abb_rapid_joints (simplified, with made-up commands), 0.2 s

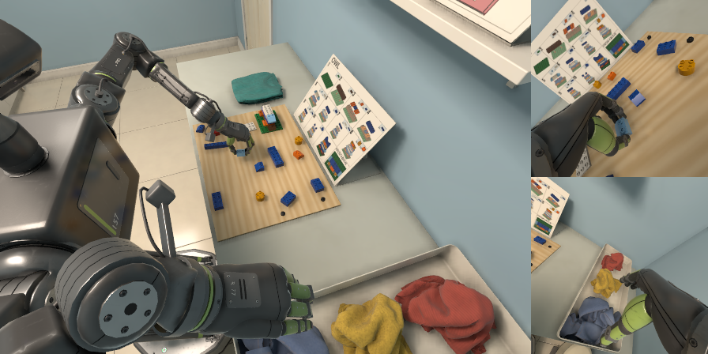R joints 3 124 27 128 -74 64 -128, 370 -261 414, 0 0 -100, 100 0 0, 96, tips 15 -12 123, 21 106 124, 4 106 125, -13 107 122, -28 104 102. L joints 50 87 -84 125 31 -40 63, 375 349 61, -1 -1 -100, -100 6 1, 26, tips 14 -24 124, 24 -64 125, 6 -65 125, -10 -40 59, -21 -40 54. Torso joints 436. Base. Camera 377 -349 820, 7 59 -80, 99 -16 -3
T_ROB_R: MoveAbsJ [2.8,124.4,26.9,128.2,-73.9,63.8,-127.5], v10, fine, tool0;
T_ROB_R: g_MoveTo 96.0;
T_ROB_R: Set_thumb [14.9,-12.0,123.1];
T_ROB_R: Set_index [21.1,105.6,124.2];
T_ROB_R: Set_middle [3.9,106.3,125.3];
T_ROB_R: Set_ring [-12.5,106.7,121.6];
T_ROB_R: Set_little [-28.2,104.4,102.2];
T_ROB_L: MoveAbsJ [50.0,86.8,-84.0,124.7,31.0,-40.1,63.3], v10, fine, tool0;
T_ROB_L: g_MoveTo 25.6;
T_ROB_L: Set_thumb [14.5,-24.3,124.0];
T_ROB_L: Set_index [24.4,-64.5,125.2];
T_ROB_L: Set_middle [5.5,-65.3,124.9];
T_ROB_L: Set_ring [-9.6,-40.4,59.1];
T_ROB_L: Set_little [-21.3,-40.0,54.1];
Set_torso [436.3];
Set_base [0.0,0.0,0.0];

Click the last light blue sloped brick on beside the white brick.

T_ROB_L: MoveAbsJ [53.2,89.6,-80.8,120.2,44.8,-38.1,51.2], v300, fine, tool0;
T_ROB_L: g_MoveTo 10.8;
T_ROB_L: Set_thumb [18.2,-56.2,112.4];
T_ROB_L: Set_index [21.7,-48.4,119.4];
T_ROB_L: Set_middle [5.3,-51.4,118.9];
T_ROB_L: Set_ring [-9.7,-41.0,57.4];
T_ROB_L: Set_little [-21.2,-41.0,52.4];
Set_base [0.0,-0.1,0.0];
